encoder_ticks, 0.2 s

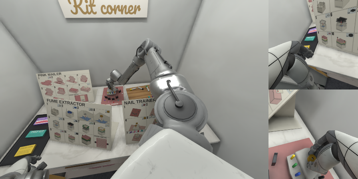R joints 82 69 -130 86 27 -17 109, 714 -477 65, 1 1 -100, 98 -20 1, 18, tips 16 33 134, 26 66 135, 7 69 135, -11 44 64. L joints 13 9 -34 138 -9 -114 34, 469 134 133, 0 0 -100, -100 0 0, 104, tips 9 10 133, 25 -112 135, 6 -113 135, -11 -113 131. Torso joints 794. Base. Head -53 41. Camera 106 -69 661, 45 -60 -66, -80 -61 0
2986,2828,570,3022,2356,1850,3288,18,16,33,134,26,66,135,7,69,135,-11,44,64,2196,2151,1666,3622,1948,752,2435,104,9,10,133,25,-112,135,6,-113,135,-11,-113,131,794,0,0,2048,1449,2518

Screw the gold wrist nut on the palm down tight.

2985,2789,633,3072,2543,1565,3392,3,17,47,130,25,60,133,6,62,132,-11,45,61,2196,2151,1665,3622,1947,753,2435,104,9,10,133,25,-112,135,6,-113,135,-11,-113,131,794,0,0,2048,1450,2518
